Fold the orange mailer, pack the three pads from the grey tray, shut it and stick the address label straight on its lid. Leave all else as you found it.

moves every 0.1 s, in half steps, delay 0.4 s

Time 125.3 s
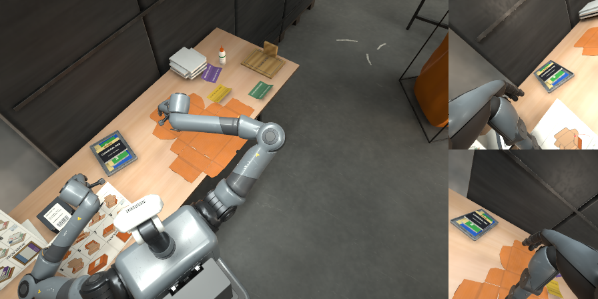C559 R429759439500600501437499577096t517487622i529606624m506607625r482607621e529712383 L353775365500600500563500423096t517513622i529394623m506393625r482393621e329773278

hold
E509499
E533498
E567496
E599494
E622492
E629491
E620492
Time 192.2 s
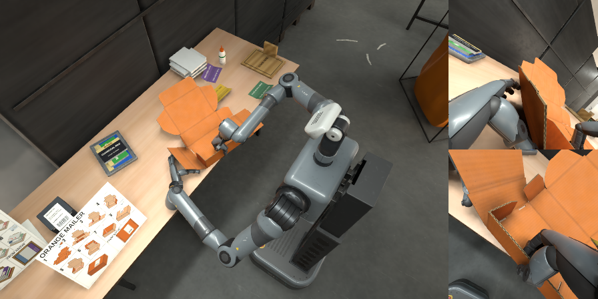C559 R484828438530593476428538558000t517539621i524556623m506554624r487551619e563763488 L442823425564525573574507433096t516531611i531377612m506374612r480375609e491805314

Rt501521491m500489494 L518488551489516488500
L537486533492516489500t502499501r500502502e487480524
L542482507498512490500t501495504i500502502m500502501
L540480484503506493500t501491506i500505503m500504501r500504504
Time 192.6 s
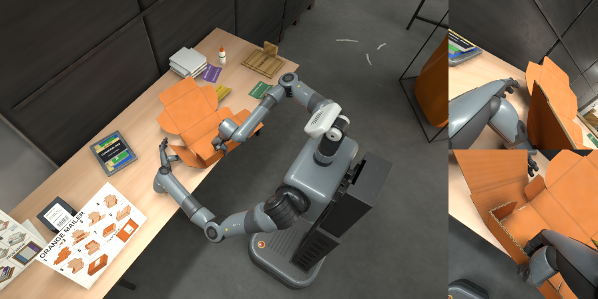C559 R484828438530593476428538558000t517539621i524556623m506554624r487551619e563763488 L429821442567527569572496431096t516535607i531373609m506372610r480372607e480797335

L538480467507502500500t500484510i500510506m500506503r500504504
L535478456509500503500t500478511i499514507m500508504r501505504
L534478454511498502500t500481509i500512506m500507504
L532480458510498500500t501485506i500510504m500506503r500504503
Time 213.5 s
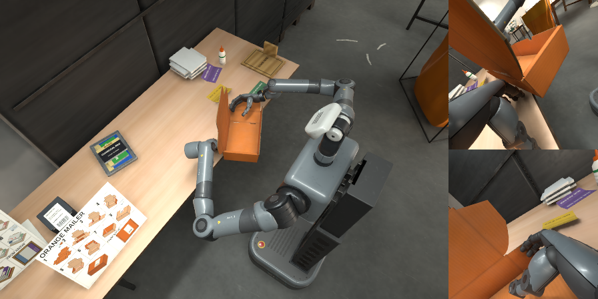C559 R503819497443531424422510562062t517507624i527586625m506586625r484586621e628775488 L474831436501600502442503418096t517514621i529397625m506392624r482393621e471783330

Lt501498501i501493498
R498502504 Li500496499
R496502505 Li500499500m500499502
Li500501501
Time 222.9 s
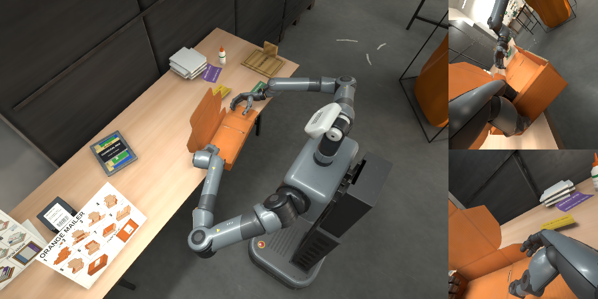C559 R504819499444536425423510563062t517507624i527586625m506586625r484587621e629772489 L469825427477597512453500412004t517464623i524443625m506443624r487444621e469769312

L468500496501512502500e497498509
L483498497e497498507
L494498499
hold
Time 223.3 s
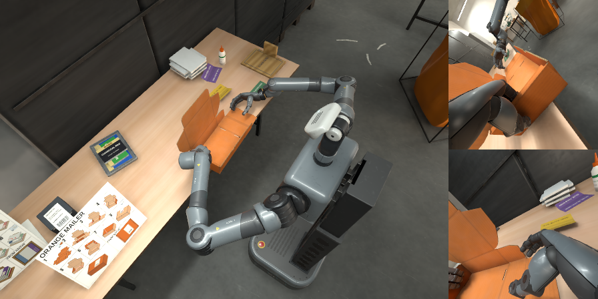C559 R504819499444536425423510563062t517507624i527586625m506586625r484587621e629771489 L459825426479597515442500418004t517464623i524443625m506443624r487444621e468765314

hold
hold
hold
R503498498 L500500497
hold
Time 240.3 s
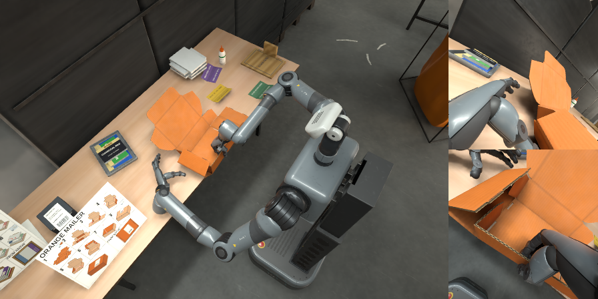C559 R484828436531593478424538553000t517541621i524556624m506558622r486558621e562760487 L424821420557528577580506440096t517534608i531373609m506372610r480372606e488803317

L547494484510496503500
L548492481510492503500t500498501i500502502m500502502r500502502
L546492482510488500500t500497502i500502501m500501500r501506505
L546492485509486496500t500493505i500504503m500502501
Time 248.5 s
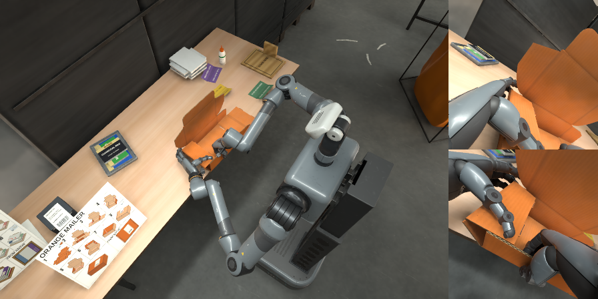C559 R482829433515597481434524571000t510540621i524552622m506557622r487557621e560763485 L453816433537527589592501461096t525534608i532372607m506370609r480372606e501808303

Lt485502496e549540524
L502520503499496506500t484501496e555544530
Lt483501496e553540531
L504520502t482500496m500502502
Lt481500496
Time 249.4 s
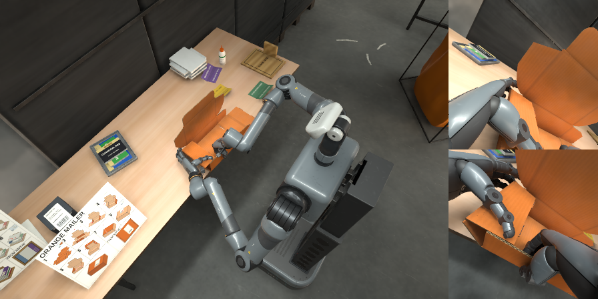C559 R482829433515597481434524571000t510540621i524552622m506557622r487557621e559763485 L453816433537527589592500461096t523535607i532373608m506371609r480372606e510815309

L501518502501500509500t489497501i500499500r500503503
L500502503495502511500t494496502i500502501m500503501r501506505
L496484501488504514500t496489507i500507503m500505502e490496502
L489468495485512513500t496481511i500512506m500508503e461478493
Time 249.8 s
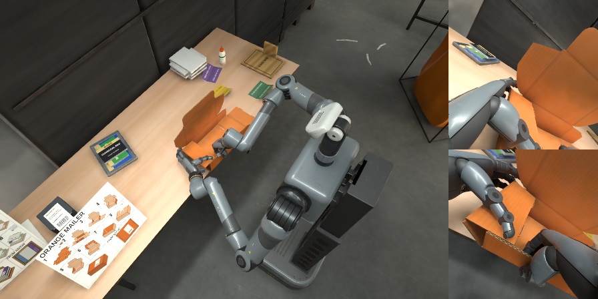C559 R482829433515597481434524571000t510540621i524552622m506557622r487557621e560763485 L453816433537527589592499462096t521535608i532373608m506371610r480372606e510815309

R497500500 L484464491488520511500t498479512i500511506m500508503
Ri499489495 L479474488493528507500t499481509i500511506m500508504r500501501
L477486484495534506500t500486506i500508504m500506503r500502502
L476492483497536507500t500489504i500507504m500504503r500503502e442450501
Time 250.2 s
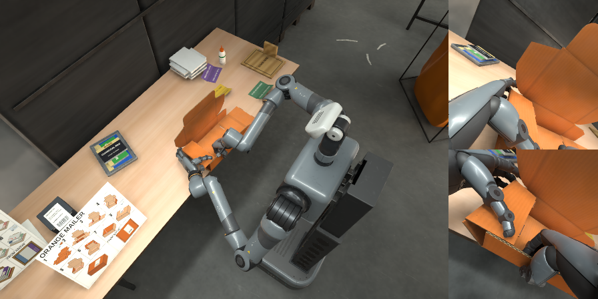C559 R482829433515597481434524571000t510540621i524553622m506557622r487557621e559763485 L452814433538533586592499460096t518533609i531374609m506372610r480377611e509815309

L477492484498538504500t500491503i500506503m500503502r500504502e458472524
L479494488500538503500t500493502i500505502m500503502r500503502e465482537
L482500488501536504500i500505503m500505503r500503502
Rt505515495i499493497m500501501r500496498 L486518488500532507500t500506499i501500501m500501502r500500501
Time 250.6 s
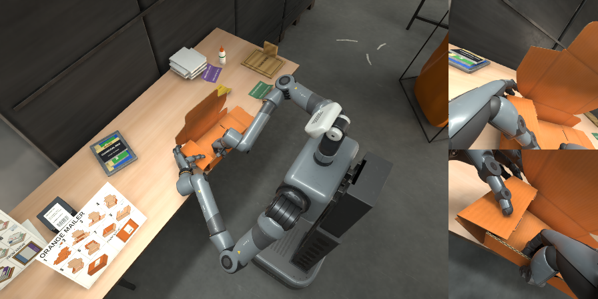C559 R481829433514597482434523571000t510540621i524553623m506557622r487557621e559763485 L449810430552542575582500443096t516509622i530386616m506382615r480378612e493803305

L493528493501522509500t500521493i501493498m500495499r500498498
Rt505518493i499491496m500499500 L504526499502500503500t500527490i501490496m500492497r500496497
Rt506521491i499490495m500497498 L516516506503478498500t501514495i500502503m500501503r500505503
Rt506523490i499489495 L522506507504466495500t501509495i500498500m500499500r500500501
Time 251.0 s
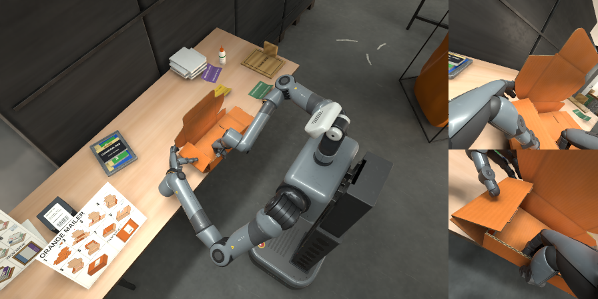C559 R482829433515597481434524571000t510540621i524553622m506557622r487557621e559763485 L445809427569543558563502422095t516500625i530391618m506386617r481382615e485798312

Rt506524490i499487495m500496498 L522500511503464493500t500505497i500499499m500498499r500499499
Rt505517494i499491497m500499500r500496499 L522500514501466494500t499505497i500496497
Rt505515495i499492497 L518498512502472496500t499505498
Rt505519493i499490496m500498500 L513498508503484498500t499504498
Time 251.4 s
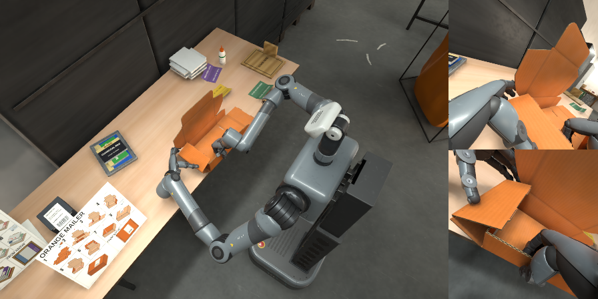C559 R482829433515597481434524571000t510540621i524553622m506557623r486558621e559763485 L445813427569544557562505421096t517523618i530382616m506381617r481381613e487800313

Rt506522491i499489495m500497499r500495498
Rt506525489i499487494 Lt499502498
Lt499502498
Rt507526489i499486494m500496499 L500498500500502500500i500502501r500501501
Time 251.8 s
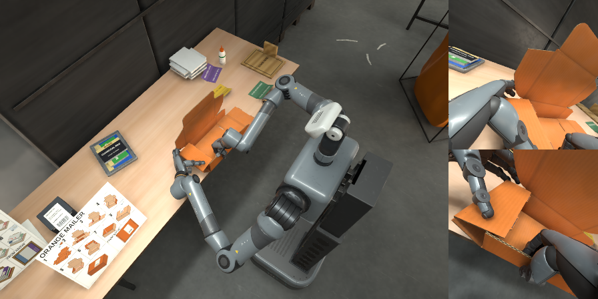C559 R482829433515597481434524571000t510539622i524552623m506557623r486558621e559763485 L448813429555541573579503439096t517527615i531379614m506379616r481380613e493802305

L489496495496516501500t499498501i500504502m500501500
L478492493494530502500t500496502
L474494491494536502500t500497502i500502501r500500499
Rt506523490i499488494m500497498 L476500490495538503500t500501500i500498499m500498499r500498498
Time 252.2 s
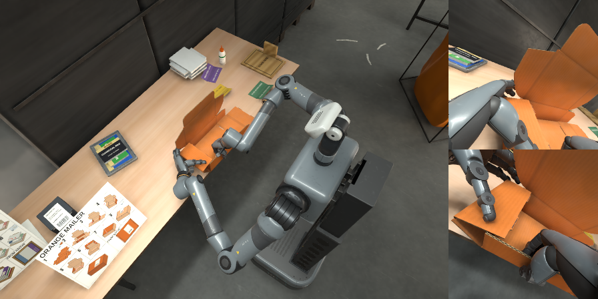C559 R482829433515597481434524571000t510540622i524552623m506556623r486558621e559763485 L449813429553540574580503441096t517530613i531378614m506379616r481379612e494803304

Rt507526488i499486493m500496498 L478504489496536505500t500503498i500496497m500497498r500497498
L483508490500534510500t500504497i501494496m500495497r500496497
L490516492510524518500t501503496i501495495m500496497r500497498
L496520498517510520500t500501499i500498498m500499499r500499500
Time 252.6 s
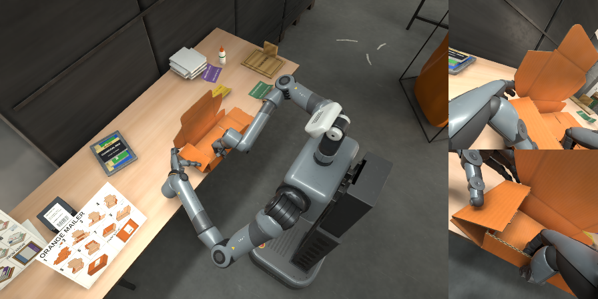C559 R482829433515597481434524571000t510540622i524552623m506556623r486558621e559763485 L445812427568543560566501425096t517527615i530382616m506380616r481380612e487799309

L504518502516492513500m500501501r500501501
L511508505511478502500t500498503i500498499m500503502r500503502
L515496507503472490500t500497502i500501500m500501500r500504503
L516490509496470483500t500493504i500503502m500501500
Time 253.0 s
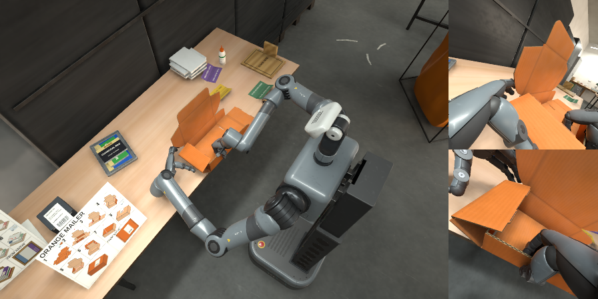C559 R482829433515597481434524571000t510540622i524552623m506556623r486558621e559763485 L442815425575548546548510413096t517531611i531375611m506375613r480376609e482797319

L520490511493468483500t500489505i500506503m500502500e516494450
L522492511494466485500t500488506i500506504m500503501
L521494512496468488500t500488505i500506503
L518494512499474491500t500490505i500505503m500503501r500501500
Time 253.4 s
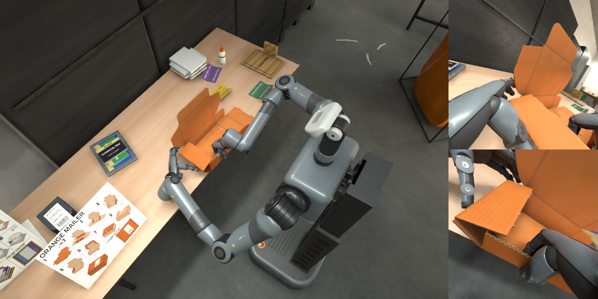C559 R482829433515597481434524571000t510540622i524552623m506556623r486558621e559763485 L444816426567545558559515420096t517530613i531374610m506377614r480378611e487802315

L511494509499484496500i500504502m500502501r500501501
hold
Lt503495502i500504502m500503502r500502501
Lt504489502i499509506m500508506r501507504
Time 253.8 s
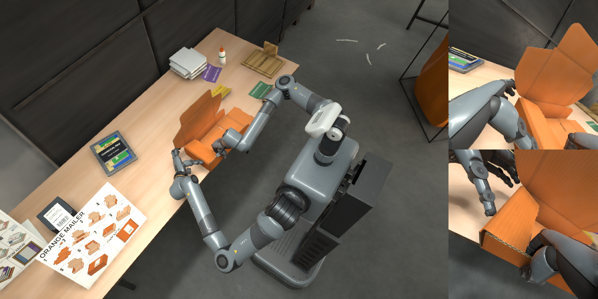C559 R482829433515597481434524571000t510540622i524552623m506556623r486558621e559763485 L447814429555541573579503438096t516518619i531381613m506380615r481380613e491800305

Lt504494501i500506505m500507505r501510506
Lt504497501i500503504m500504504
Lt503500500i500501501m500500501
Ri499485493m500497499r500496499 L505504507499502498500t502501500
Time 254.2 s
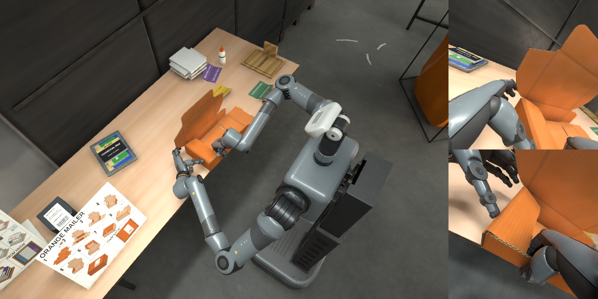C559 R482829434515597481434524571000t509540622i524552623m506556623r486558621e560763485 L448813429553541574581502441096t513517620i530383615m506383616r481382614e491800303

L502504510499508498500t502502500i500502501m500499500
L501502512500508500500t502502500
L503500508500502500500i500501501m500499500
L505500504499498498500t501500500i500501500
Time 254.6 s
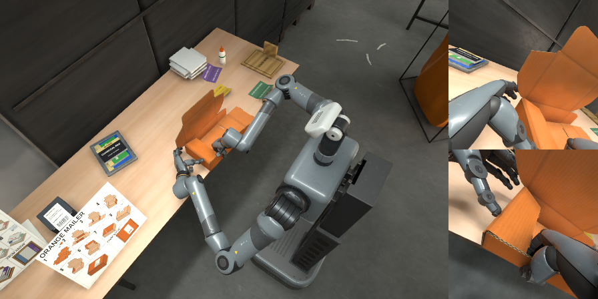C559 R482829434515597481434524572000t509540622i524552623m506556623r486557621e560763485 L448813430553541575581502441096t515515620i530385618m506388621r482391620e491800303

R499502496500498500500
hold
Lt501500499
hold
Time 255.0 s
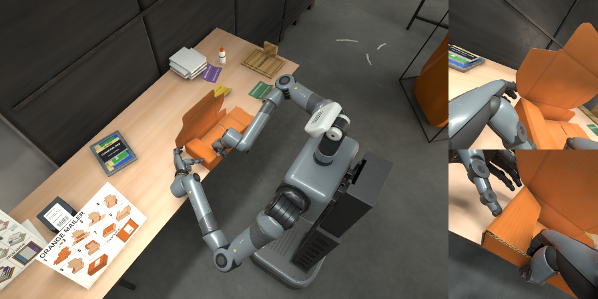C559 R482829434515597481434524572000t509540622i524552623m506556623r487557621e560763485 L448813431556540572579501438096t516518619i530385618m506387621r482391620e490800305

L503502505501500502500
L503504505502500503500
L505508507503500505500t501500501i500500501
L506512508503498505500
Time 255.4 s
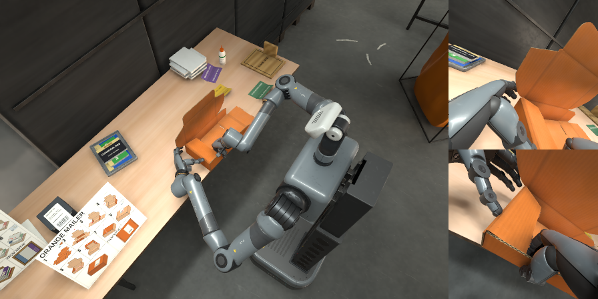C559 R482829434514597482434523571000t509540622i524552623m506556623r487557621e560763485 L448813431556540572579501439096t515518618i530385618m506387621r482391620e490799305

L507516507503498505500
L510518508505500507500
R498502497 L511518509i500502500
hold
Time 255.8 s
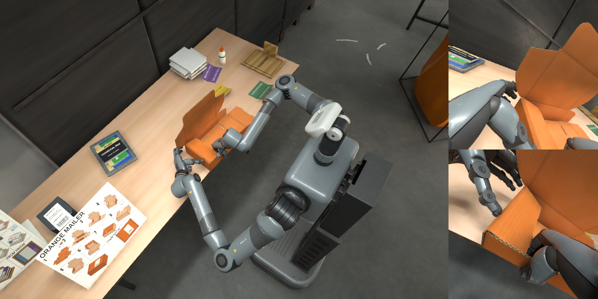C559 R482829434514597482434523571000t509540622i524552623m506556623r486558621e560763485 L448813431555540573579503438096t518520618i530384618m506387621r482391620e490800305

hold
hold
Rt506519492i499489495m500498499r500497499
Rt502506499i500497499m500499500r500499500
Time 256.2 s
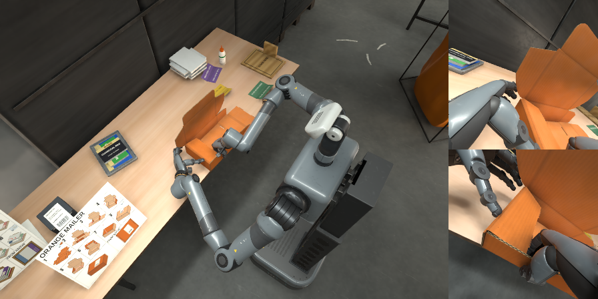C559 R482829434515597482434523571000t509540622i524552623m506556623r487557621e560763485 L447814431555540573578506438096t521521618i530384618m506387621r482391620e491801306

Rt500499500i500501500m500501500r500501500
Rt500499500i500502500m500502500r500502500
Rt501499499i500502500m500503500r500503500
Rt501499499i500503500m500503500r500503500
Rt502494500i501508500m500507500r499506500
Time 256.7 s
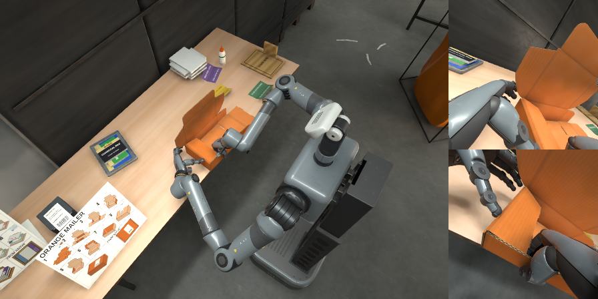C559 R482829434515597482434523571000t509539622i524552623m506556623r486558622e560763485 L447814431556540573578506437096t521521618i530385618m506387621r482391620e490801306

Rt505488501i501514501m500510501r499508500
Rt506488501i501516501m500513501
Rt508490502i501515502m500512502
R498496504t504498501i501513502m500510502 L506512505
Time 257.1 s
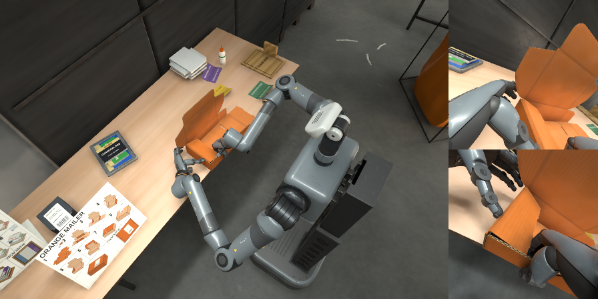C559 R482829433515597481434524571003t509536622i524554623m506558623r486560622e560764485 L448814432556540573578506438096t521522618i530385618m506387621r482391620e491801306

R506486515t502501501i501511502r500500499
R510470525t500503500m500505502
R509440520i500501501m500498501
R506416508500498500500i500496500m500495500r500501500
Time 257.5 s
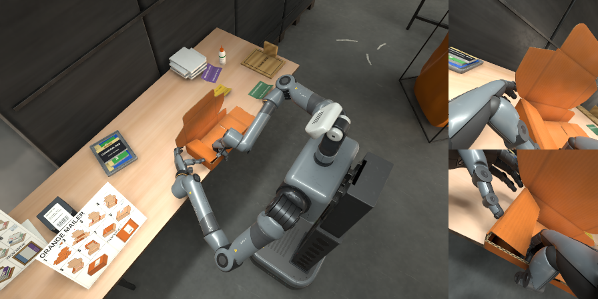C559 R482829433514597481434524571023t514525623i525564623m506567623r486568622e560763485 L448814431555540573578506438096t521522618i530385618m506387621r482391620e491801306

R497410500501492502500i499494500m500494499e503452508 Lt500502499i500496498m500495497r499495497
R490420497501484502500t500499500m500497499r500502500 Lt500505498i500499500m500496498r499492495
R483450497502474503500 Lt500510496i501495497m500492495r499488492
R481480497503466505500t500497500i500500499m500501500r500502500 Lr499492495
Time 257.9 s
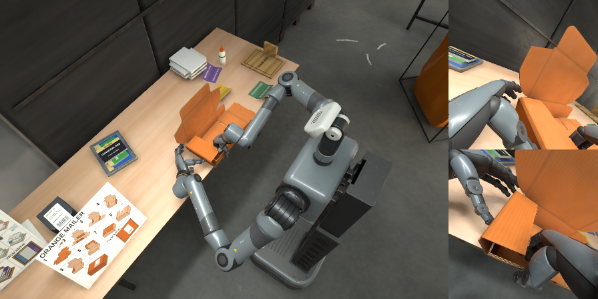C559 R484822437514597481434524571034t517525624i526576625m506575626r486568621e563760488 L449816432555540574578507438096t516520618i530385618m506387621r482391620e491802306

R479492498503464505500 Lr499495496
R481494497503464505500t500497500i500502500m500502500r500502500 Lt500507496
R479496495503464508500m500502500 Li500499499m500500499r500499499
R479496495503464508500t500498500i500503500m500503500r500503500
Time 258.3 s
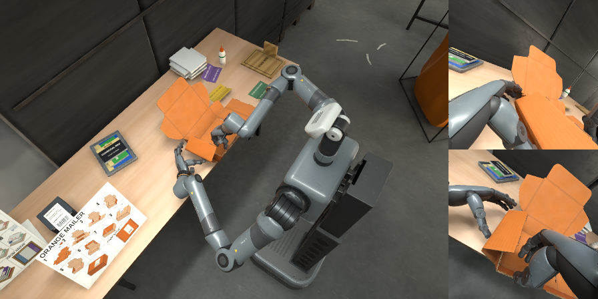C559 R482806436515598484425521563028t517525624i526570625m506569625r485569621e564752489 L449816432554540574579507439096t516523617i530382617m506382618r481383615e492802306

R481496497503464508500i500503500 Lt501503498
R481496497503464508500t500498500i500504500m500502500r500502500e501492502
R479496495502464506500t500498500i500504500r500502500
R479494495502464506500t500497500i500504500m500502500r500502500
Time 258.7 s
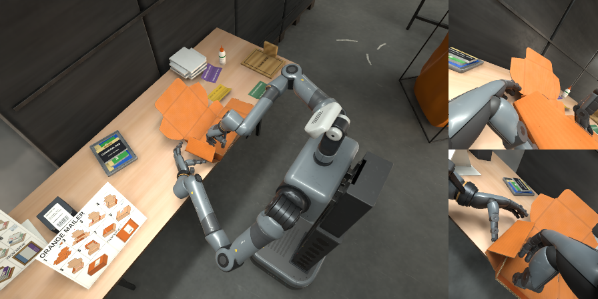C559 R477804436514599491410516541033t517522624i526571625m506571625r485571621e564751489 L449816432554540574579507439096t516528615i531379614m506378615r480378611e492802306

R479494495503464508500i500503500m500502500r500502500 Lt501499500
R481494497503464508500t500497500i500503500m500503500r500502500 Lt501498501
R479494495503464508500i500503500r500502500
R479494495503464508500t500497500i500503500m500503500r500503500
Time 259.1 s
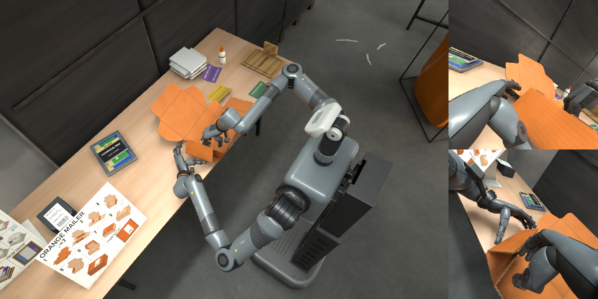C559 R474804435511599497402512519037t517520624i526574625m506574625r485574621e564750490 L449816432554540574579507439096t516531613i531379614m506378615r480378611e492802306

R481496497505464507500i500503500
R481496497503464505500t500497500i500503500m500502500r500503500
R481496497502464506500 Lt500500499
R481494497503464508500t500497500i500503500m500502500r500502500
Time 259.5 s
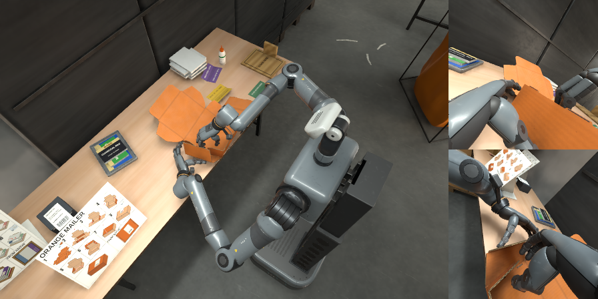C559 R468802434506600502401506488044t517517624i526578625m506577625r485576621e564750490 L449816432554540574579507439096t517530613i531379614m506378615r480378611e492802306

R481494497503464508500t500498500e488492494 Lt500501499
R479494495503464508500t500497500i500503500m500503500r500502500 Lt500501500
R479496495505464507500t500498500r500502500 Lt499502499
R481500497505466507500t500498500i500504500m500503500r500503500 Lt499502499
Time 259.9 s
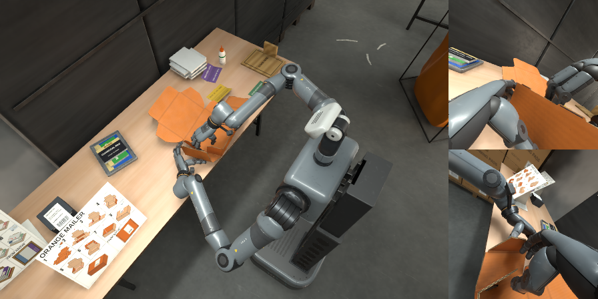C559 R464801434501600505406503465049t517515624i527581625m506579625r485579621e563750489 L449816432554540574579507439096t517530613i531379614m506378615r480378611e492802306

R482510498502468506500i500504500 Lt499502499
R483524500502472506500 Lt500502499i500501500
R488540501502482503500
R494550502i500500499
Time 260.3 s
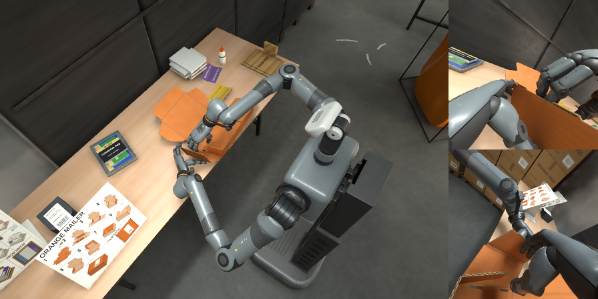C559 R459800433493599508422500438054t517512624i527582625m506582625r484582621e560749487 L449816432554540574579507439096t517532612i531378614m506378615r480378611e492801306

R498550501502500496500i500499500m500502500 Lt502502499i500500501
R500550500507500493500i500498500m500501500r500499500 L501492502t504502499
R500548500510500490500t500501500 L501478502t506502499
R499542498511500488500i500501500r500498500 L499474498t505503499i500500499m500499500
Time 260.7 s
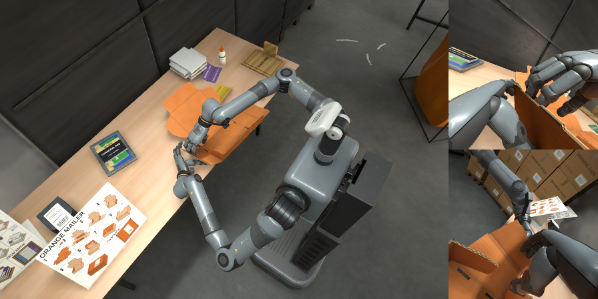C559 R455805433488599508435498424057t517511624i527586625m506582625r484584621e557753485 L449816432554540574579507439096t515533611i531379614m506378615r480378611e492801306

R499538498511502488500m500499500r500499500e475500481 L500472500500496500500t504502500
R502536496509502489500i500504500e476498483 L501474502502492496500t504503498i500497497m500497498r500497498
R503524493507500493500m500499500 L505486504506486491500t504504496e509506489
Ri501508501 L507494507509478489500t506505496i500496498m500497497r500496497
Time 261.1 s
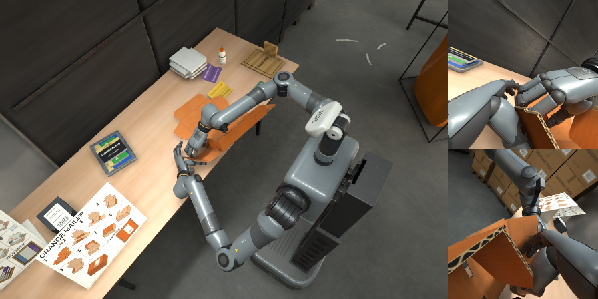C559 R455813433490599510436501423054t517511624i527580624m506583625r484583621e554756483 L449815432554539574578508438096t515533611i531379614m506378615r480378611e492801306

R504514492 L514502510510476486500t507505496i500496497m500496496r500496497
Ri501510500 L516506513507476485500t508504496m500497497
Ri501512500 L508504511503484491500
Ri501513500 L501502512502492496500t506502498
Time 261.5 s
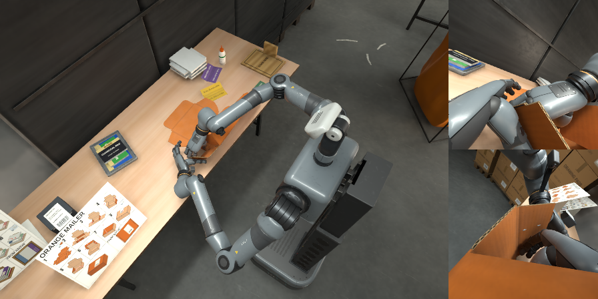C559 R454819434498599515436511424051t517512624i526576624m506582625r484582621e551756480 L449811431551536578582507443096t513534609i531377612m506376614r480376610e493801304

Ri501514499 Lt505501499
Rt499501500i501515499 Lt504500499
Ri502516499 Lt503499500
Ri502517499
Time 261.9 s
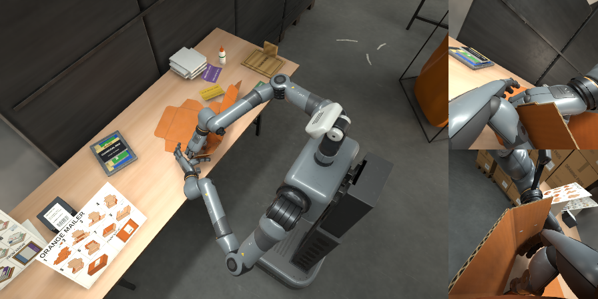C559 R455820434499599516436511424051t517512624i526575625m506582625r484582621e551756480 L451811432543528586589503455096t517537606i531373609m506372610r480372607e501808304

R499516488t500501500i500504500r500496500 Lt502498501
R497526485504500499500t500508499i500497499m500498499 Lt502497501
R496534483t501518497i499490498m500495499r501493500 Lt502497501
R499538484t501529494i499487497m500491498 Lt502496502
